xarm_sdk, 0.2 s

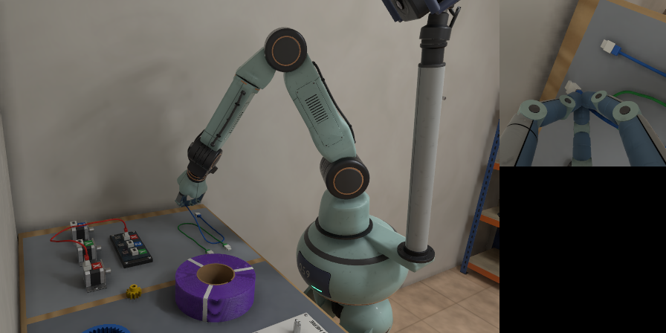R 298 -346 75, 0 -60 -80, 7 80 -59, 0, tips 0 -9 147, 6 2 147, -6 2 147. Base. Camera 717 724 552, -50 -82 -29, -86 51 6
arm.set_servo_cartesian([298.4, -346.4, 75.1, -143.5, 2.2, 176.9])
arm.set_gripper_position(0)
arm.move_thumb(0.0, -8.5, 146.7)
arm.move_index(6.3, 1.6, 147.2)
arm.move_middle(-6.0, 1.9, 147.3)
base.move(0.0, 0.0, 0.0)

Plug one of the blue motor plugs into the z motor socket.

arm.set_servo_cartesian([301.8, -334.3, 96.0, -145.1, 4.1, 172.0])
arm.move_thumb(0.0, 3.0, 141.2)
arm.move_index(-9.2, -5.4, 137.7)
arm.move_middle(9.5, -5.6, 137.8)
